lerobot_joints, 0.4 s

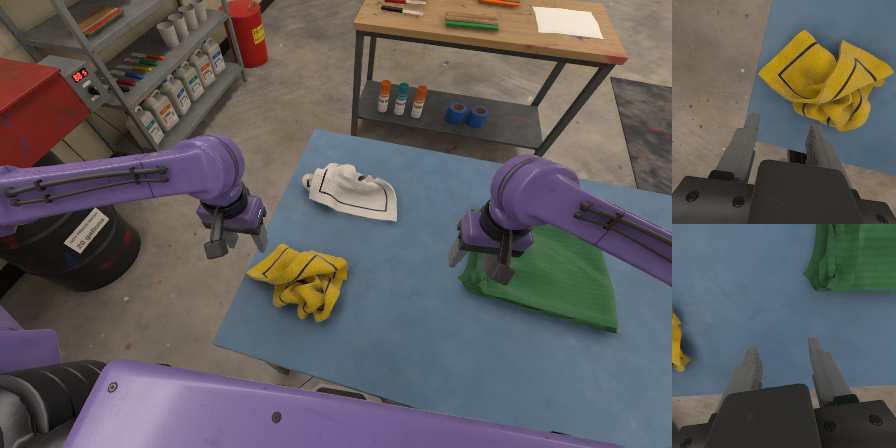R joints 76 63 104 128 -56 -116 104, 396 -202 1040, 0 0 -100, 0 -100 0, 50. L joints 105 69 73 133 -56 -102 94, 374 223 1040, 0 0 -100, 0 -100 0, 51. Torso joints 840. Base. Head 9 57. Camera 119 10 1542, 54 8 -84, 15 -99 0
{"right_j1.pos": 76.1, "right_j2.pos": 62.7, "right_j3.pos": 103.5, "right_j4.pos": 128.2, "right_j5.pos": -55.6, "right_j6.pos": -116.4, "right_j7.pos": 103.6, "right_grip.pos": 53, "left_j1.pos": 105.2, "left_j2.pos": 69.3, "left_j3.pos": 72.9, "left_j4.pos": 133.2, "left_j5.pos": -56.3, "left_j6.pos": -101.6, "left_j7.pos": 94.3, "left_grip.pos": 54, "t1.pos": 839.5, "forward.pos": 0.0, "left.pos": 0.0, "turn_left.pos": 0.0, "pan.pos": 8.5, "tilt.pos": 57.2}

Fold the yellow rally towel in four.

{"right_j1.pos": 76.1, "right_j2.pos": 62.5, "right_j3.pos": 103.4, "right_j4.pos": 128.1, "right_j5.pos": -55.6, "right_j6.pos": -116.5, "right_j7.pos": 103.9, "right_grip.pos": 53, "left_j1.pos": 105.2, "left_j2.pos": 69.4, "left_j3.pos": 72.9, "left_j4.pos": 133.3, "left_j5.pos": -56.4, "left_j6.pos": -101.6, "left_j7.pos": 94.2, "left_grip.pos": 54, "t1.pos": 839.5, "forward.pos": 0.0, "left.pos": 0.0, "turn_left.pos": -5.9, "pan.pos": 8.5, "tilt.pos": 57.1}
